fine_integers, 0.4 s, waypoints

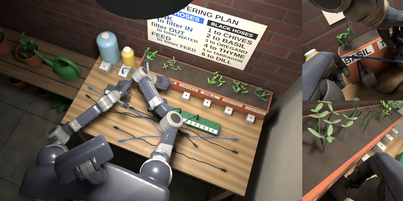R 659 -174 932, 16 -2 -99, 11 -99 4, 0, tips 16 41 125, 24 50 125, 6 47 123, -9 41 61, -21 40 55. L 594 -7 954, 33 -35 -87, -88 22 -42, 27, tips 16 -18 107, 16 -75 108, 7 -44 74, -9 -40 66, -21 -39 59. Base. Camera -111 -236 2372, 42 7 -91, 14 -99 -2
65873,-17356,93184,30938,1783,2527,0,1588,4139,12468,2382,5038,12514,594,4661,12349,-949,4127,6111,-2123,4009,5510,59408,-704,95428,-17672,24025,-7699,2653,1620,-1816,10684,1620,-7550,10773,655,-4389,7422,-949,-4044,6584,-2124,-3911,5944,0,0,0

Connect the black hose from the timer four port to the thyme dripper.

66099,-18455,92890,30951,1754,2484,0,1499,4593,12327,2309,4852,12448,621,4796,12436,-954,4133,6106,-2096,4011,5494,59460,-742,95407,-17674,24028,-7682,2605,1615,-1810,10690,1622,-7555,10768,656,-4390,7433,-950,-4046,6598,-2120,-3930,5918,5,-8,-2
